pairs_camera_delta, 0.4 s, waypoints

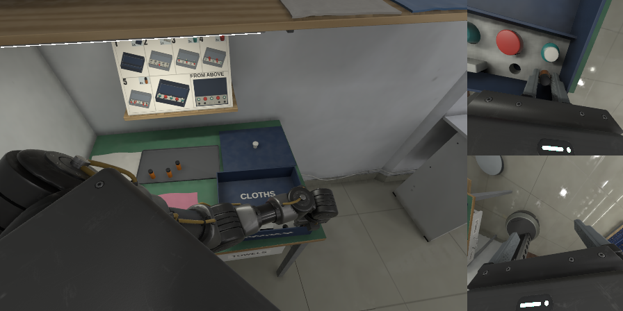R 621 324 277, 0 64 77, 79 47 -39, 110. L 253 253 812, -2 54 84, 100 -7 7, 25. Base. Head 38 50. Camera 830, 0 -64 -77

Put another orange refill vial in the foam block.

R: position x=+0 y=+0 z=+0 | L: position x=+0 y=-11 z=-14 | base forward=+0 left=+0 turn_left=+0.0
